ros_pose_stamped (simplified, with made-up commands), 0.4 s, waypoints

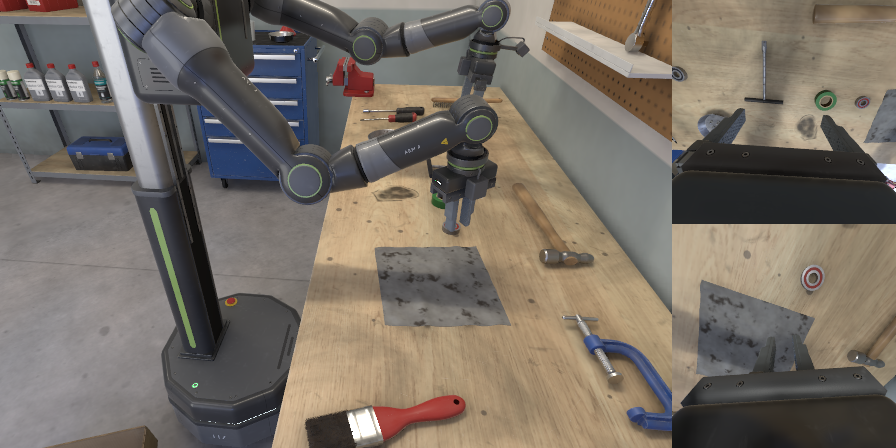R 628 -248 92, 6 4 -100, 86 51 7, 24. L 682 101 202, -9 0 -100, 0 -100 0, 110. Camera 462 -931 543, -9 82 -57, 99 10 0
right_pose: {position: {x: 0.6279, y: -0.2482, z: 0.0916}, orientation: {x: 0.494, y: 0.869, z: 0.032, w: 0.014}}
right_gripper: {position: 0.0241}
left_pose: {position: {x: 0.6819, y: 0.1011, z: 0.2016}, orientation: {x: -0.999, y: 0.000, z: 0.045, w: 0.002}}
left_gripper: {position: 0.1100}

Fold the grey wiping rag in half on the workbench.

right_pose: {position: {x: 0.6852, y: -0.2150, z: 0.0473}, orientation: {x: 0.334, y: 0.942, z: -0.007, w: 0.001}}
left_pose: {position: {x: 0.6816, y: 0.1010, z: 0.2018}, orientation: {x: -0.999, y: 0.000, z: 0.045, w: 0.002}}
